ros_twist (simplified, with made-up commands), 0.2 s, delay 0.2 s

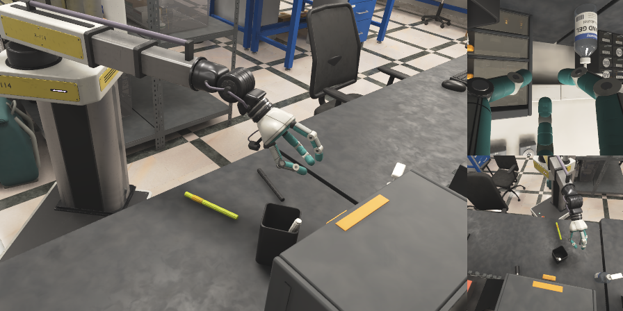R 408 839 216, 36 76 -54, -67 61 41, 37, tips 0 -26 147, 23 13 147, -23 13 147. Camera 1168 707 746, -82 -5 -58, -10 99 6

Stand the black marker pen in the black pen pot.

twist: {linear: {x: -0.210, y: -0.053, z: -0.003}, angular: {x: -0.76, y: -1.10, z: 0.44}}
gripper: {position: 0.037}
thumb: {thumb_x: 0.000, thumb_y: 0.000, thumb_z: 0.000}
index: {index_x: 0.000, index_y: 0.000, index_z: 0.000}
middle: {middle_x: 0.000, middle_y: 0.000, middle_z: 0.000}
